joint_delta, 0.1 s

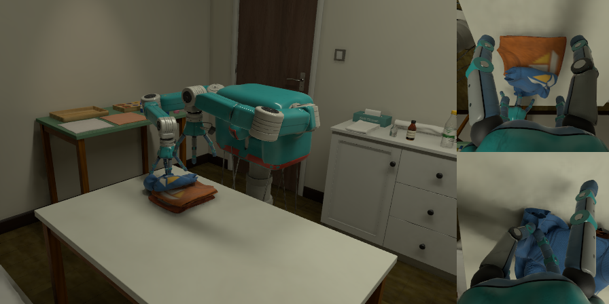R joints 72 50 -72 114 80 -86 2, 404 -163 38, 1 0 -100, 23 97 0, 0, tips 0 -4 125, 83 0 119, 0 9 124, -75 0 122. L joints 93 39 -63 98 -82 100 133, 435 82 204, 0 0 -100, 59 81 0, 126, tips 0 72 124, 73 0 123, 0 -73 123, -73 0 123. Torso joints 372. Base. Camera 1164 1118 655, -62 -71 -33, -76 64 3

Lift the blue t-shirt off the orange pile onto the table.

R504499503500505496499500t500526480i503500498m500465472r500500500 L499503501504501500501500i500500500m500500500r500500500
